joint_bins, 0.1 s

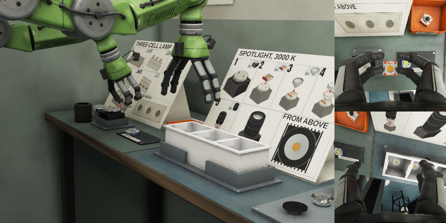R joints -4 -20 85 43 132 134 -145, 502 -159 161, 4 3 -100, 17 -98 -3, 126, tips 18 -74 147, 18 74 147, -18 74 147, -18 -74 147. L joints -6 -39 79 59 27 -90 116, 514 149 90, 39 -5 -92, -11 -99 0, 24, tips 19 20 131, 18 -20 131, -18 -21 131, -18 22 132. Torso joints 764. Camera -249 -1058 346, 59 78 -20, 80 -60 1

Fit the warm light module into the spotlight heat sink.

128 128 128 128 128 128 128 255 128 128 128 128 128 128 128 128 128 128 128 128 138 130 128 127 132 126 120 48 128 128 128 128 128 128 128 128 128 128 128 128 128
